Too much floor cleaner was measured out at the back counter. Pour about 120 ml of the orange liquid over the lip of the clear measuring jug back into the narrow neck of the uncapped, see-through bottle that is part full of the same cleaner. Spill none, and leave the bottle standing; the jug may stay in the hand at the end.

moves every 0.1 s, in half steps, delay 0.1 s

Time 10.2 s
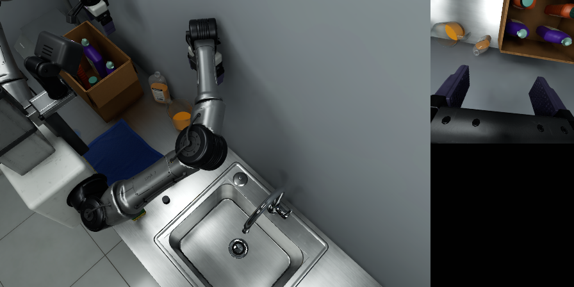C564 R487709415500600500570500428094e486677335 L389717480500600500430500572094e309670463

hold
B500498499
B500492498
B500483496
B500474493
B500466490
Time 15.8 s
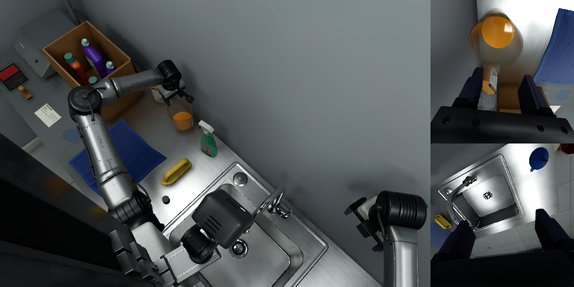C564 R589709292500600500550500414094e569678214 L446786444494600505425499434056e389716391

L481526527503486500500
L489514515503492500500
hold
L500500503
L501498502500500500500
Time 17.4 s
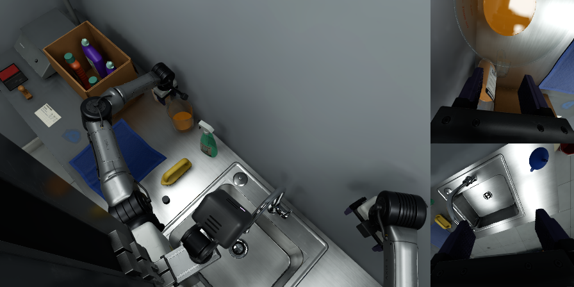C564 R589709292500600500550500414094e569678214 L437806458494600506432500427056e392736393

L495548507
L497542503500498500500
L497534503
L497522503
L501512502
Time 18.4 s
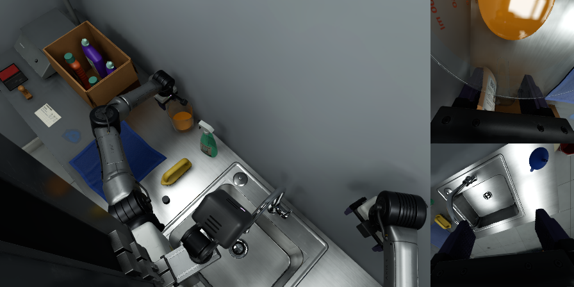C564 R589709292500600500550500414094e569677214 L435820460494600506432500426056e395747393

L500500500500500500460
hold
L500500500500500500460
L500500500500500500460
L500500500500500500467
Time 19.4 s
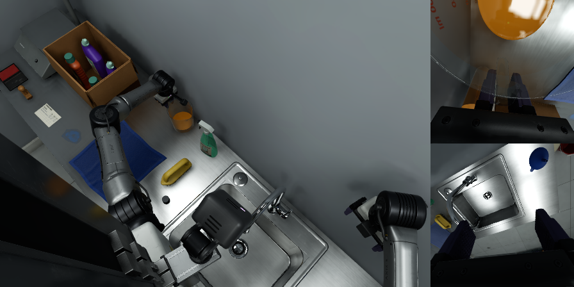C564 R589709292500600500550500414094e569678214 L435820460494600506432500427022e395747393

L500494500
L500488500
L500480503
L500470503
L501462502
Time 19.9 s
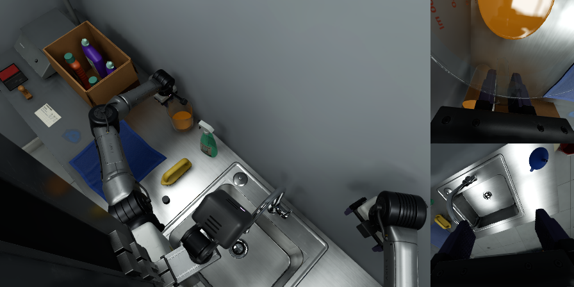C564 R589709292500600500550500414094e569678214 L434818460493600506432500426022e394746393

L502458499
L500460500
L501468502
L501476502
L502484499
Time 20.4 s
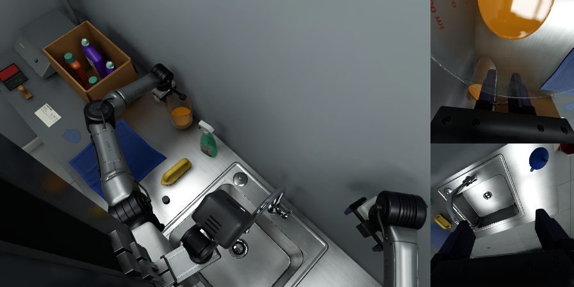C564 R589709292500600500550500414094e569677214 L435809460493600506432500426022e393739393

L500490500
hold
hold
L500496500497500497500
hold
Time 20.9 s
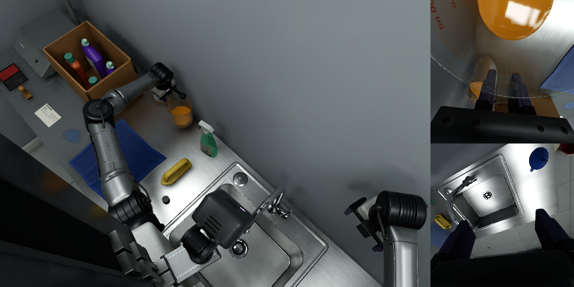C564 R589709292500600500550500414094e569678214 L435807460493600506432500426022e392738393

hold
L497498497499498498500
L495498491499496498500
L486498481499490498500
L475496468499484498500
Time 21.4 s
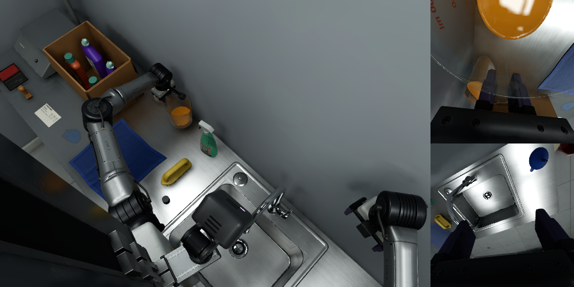C564 R589709292500600500550500414094e569677214 L434807459494600506434500425022e392736393

L468496457499478498500
L463496448497472500500
L464498444496466498500
L468498445496464498500
L478498450497464500500
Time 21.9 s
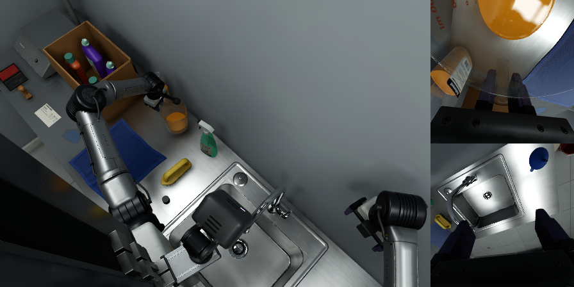C564 R589709292500600500550500414094e569678214 L425807446493600504454500411022e390714392

L485500455497464500500
L494506460499464498500
L501514465499464498500
L508522472499468498500
L513528481497472497500
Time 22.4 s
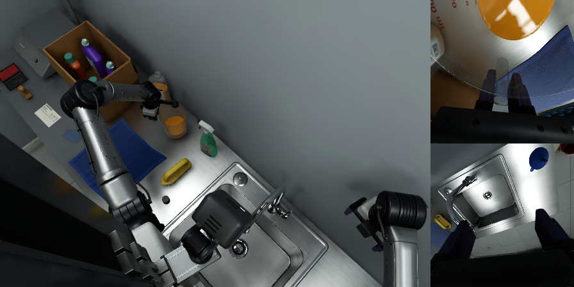C564 R589709292500600500550500414094e569678214 L423810435491600501486500401022e391705390

L515530487499478496500
L513528494500484497500
L510524496500492497500
L506518500
L503512500
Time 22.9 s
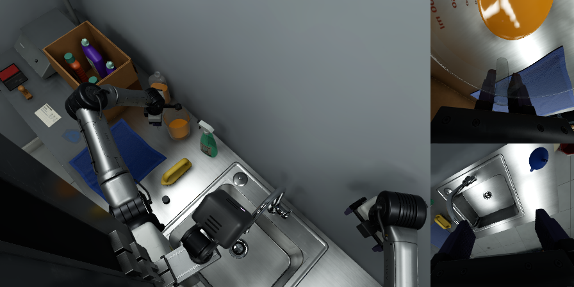C564 R589709292500600500550500414094e569678214 L425818433491600499501499400022e391712392

L501508502
L501504502
L501504502503498500528
L500502500501498502500
hold
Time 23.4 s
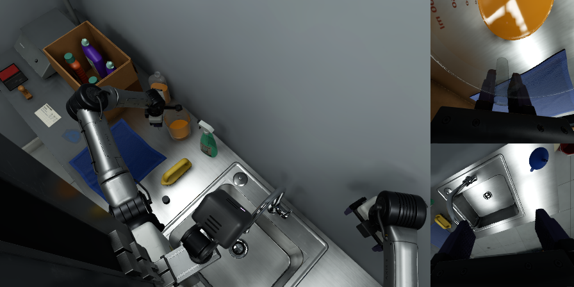C564 R589709292500600500550500414094e569677214 L426820433492600500502500400022e391714392

hold
hold
hold
L500500500
L500500500500500497500
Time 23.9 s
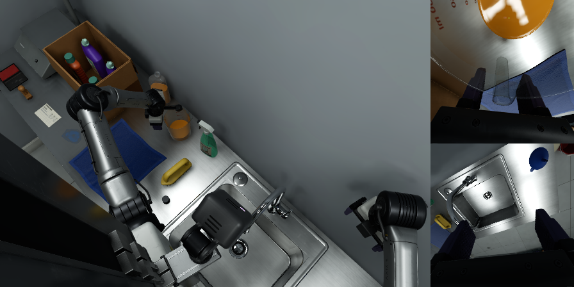C564 R589709292500600500550500414094e569678214 L426820433491600500502500400050e391714392

L501500502501500492500
L503500500500500484500
L504500499500500476500
L504500499501500467500
L503498500501500465500
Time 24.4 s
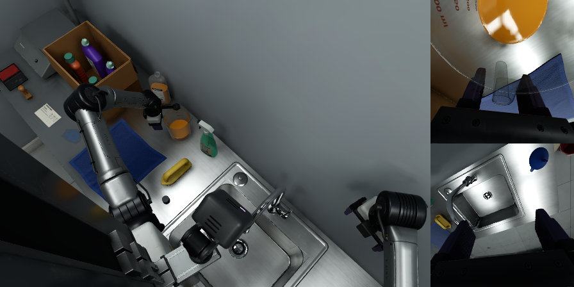C564 R589709292500600500550500414094e569678214 L426820433505600500502500400050e390713391

L504498502500500463500
L506498500500500463500
L507498499501500462500
L506498500501500462500
L506498500500500463500
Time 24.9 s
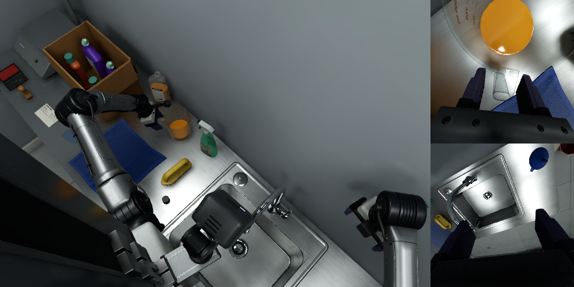C564 R589709292500600500550500414094e569678214 L427819433538593501502500400050e383714388

L504496499500500463500
L504496499501500462500
L504496499501500462500
L506496500500500463500
L504494502501500465500
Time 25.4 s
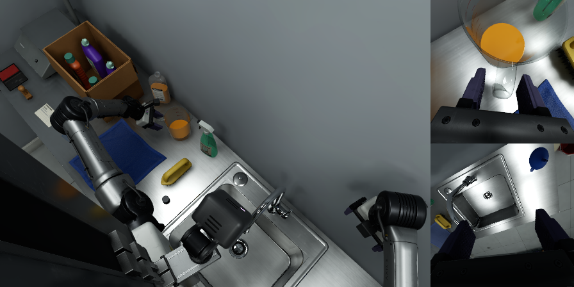C564 R589709292500600500550500414094e569678214 L429818433566575501502500400050e377720385

L503494500503500463500
L503494500501500462500
L503494500500500463500
L503494500500500463500
L500494500501500465500
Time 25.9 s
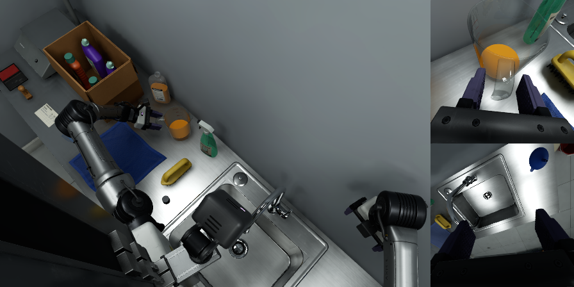C564 R589709292500600500550500414094e569678214 L429817433587549501502500400050e378727385

L501494502501500470500
L501496502501500480500
L502498499501500489500
hold
L500500500
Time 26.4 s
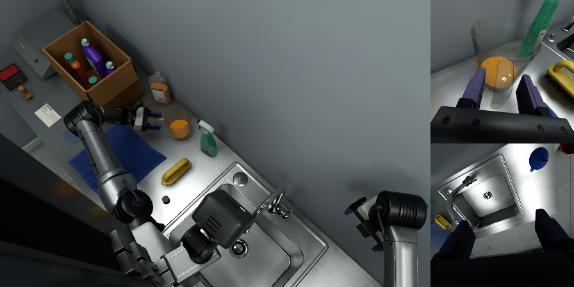C564 R589709292500600500550500414094e569677214 L429816433595531502502500400050e382732388

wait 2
L497502500
L497504500500498500460
L497504500500498500460
L499502498500500500460
hold
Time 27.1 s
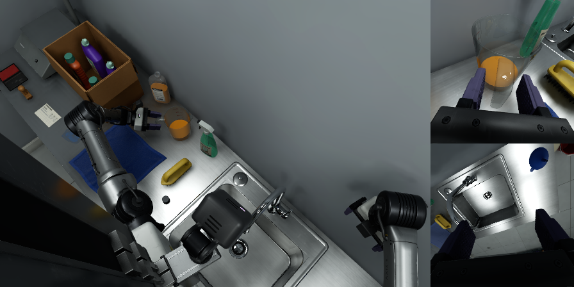C564 R589709292500600500550500414094e569678214 L429816433595531502503500400050e383733389

L500500500500500500460
L500500500500500500462
hold
hold
hold
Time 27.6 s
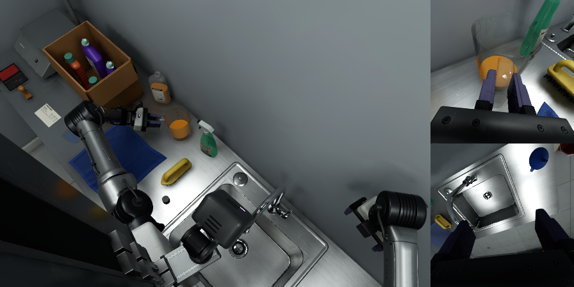C564 R589709292500600500550500414094e569678214 L429816433595531502502500400022e383733389

L500498500
L500494500
L500488500
L498480501
L500470503
L501464502
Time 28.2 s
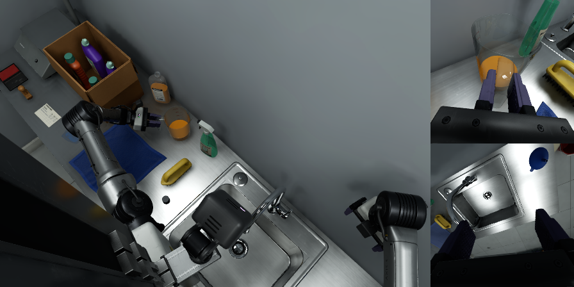C564 R589709292500600500550500414094e569678214 L429815433595532502502500400022e381731388

L500460500500500494500
L498460501
L500466503
L501476502
L500484500
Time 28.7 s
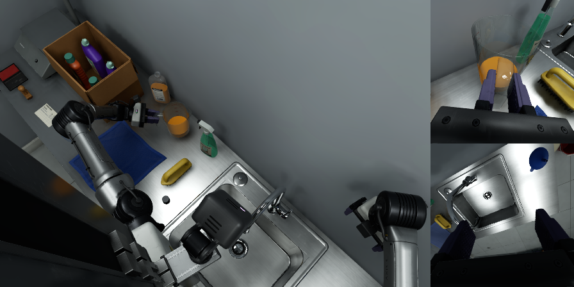C564 R589709292500600500550500414094e569677214 L429806433595531502502500400022e376726384

L500490500
hold
hold
hold
hold
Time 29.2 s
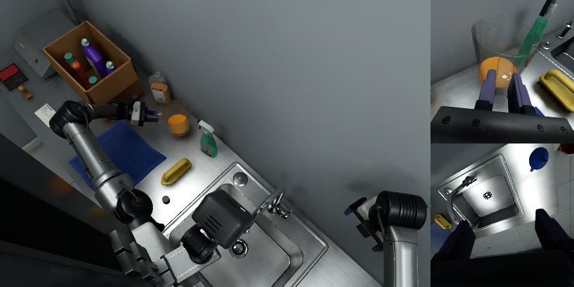C564 R589709292500600500550500414094e569678214 L429804433595531502502500400022e375725383

hold
L500496503
hold
hold
hold
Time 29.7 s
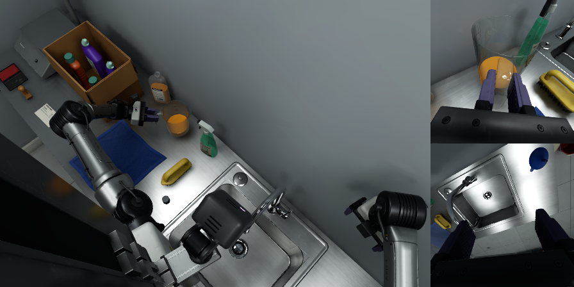C564 R589709292500600500550500414094e569678214 L429804433595531502502500400022e375725383

L499498498499498496500
L497496500500496497500
L495494497500494497500
L489490494500490500500
L484486490498486501500
